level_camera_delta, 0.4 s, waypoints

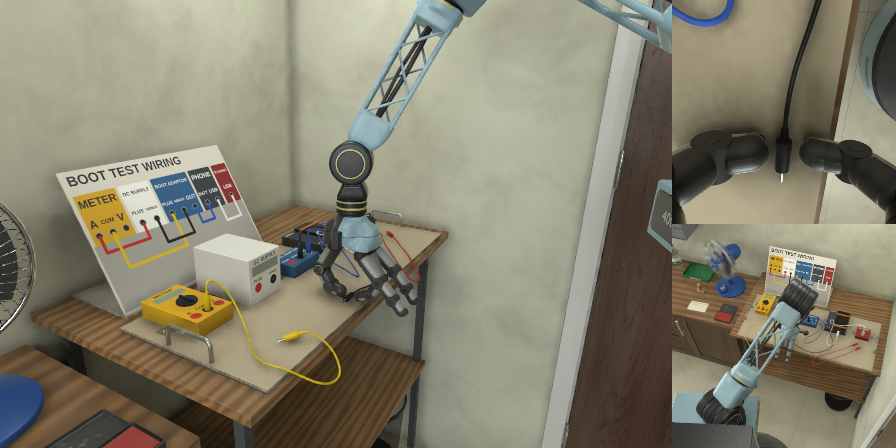R 31 440 848, 0 100 -7, 86 -3 -51, 21, tips 0 -23 157, 30 125 156, 0 21 160, -30 125 157. Base. Camera 452, 0 32 95, 100 0 0

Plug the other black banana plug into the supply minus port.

R501498500500500500486t500506500i500501500m500492500r500501500 B500500500
